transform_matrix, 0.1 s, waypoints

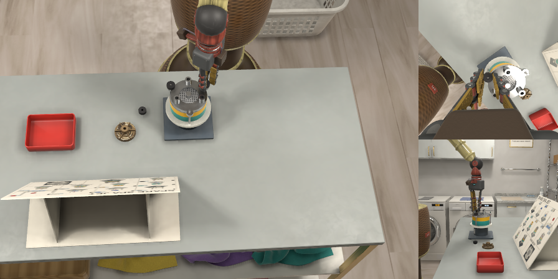R 539 12 167, 0 0 -100, 94 -35 0, 22. Base. Camera 1419 79 1522, -46 -2 -89, -14 99 5
matrix: 0.351 0.936 0.003 0.539 0.936 -0.351 0.000 0.012 0.001 0.003 -1.000 0.167; gripper: 0.022
base: 0.000 0.000 0.000

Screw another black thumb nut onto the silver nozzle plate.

matrix: 0.971 0.241 -0.002 0.539 0.241 -0.971 0.007 0.012 0.000 -0.007 -1.000 0.167; gripper: 0.013
base: 0.000 -0.001 0.000
